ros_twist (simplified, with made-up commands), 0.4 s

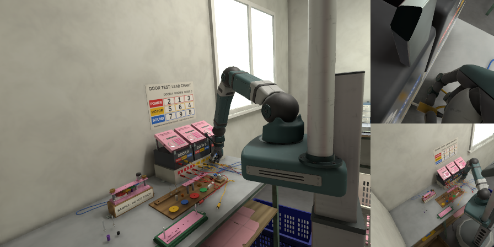R 527 -331 33, 38 43 -82, -19 -83 -53, 0, tips 16 36 107, 25 56 110, 7 45 61. Camera -76 733 527, 58 -79 -18, -81 -57 -10

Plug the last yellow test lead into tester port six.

twist: {linear: {x: 0.002, y: 0.002, z: 0.000}, angular: {x: 0.00, y: 0.00, z: 0.00}}
gripper: {position: 0.000}
thumb: {thumb_x: 0.002, thumb_y: 0.010, thumb_z: -0.008}
index: {index_x: 0.003, index_y: -0.011, index_z: -0.009}
middle: {middle_x: 0.000, middle_y: 0.000, middle_z: 0.002}
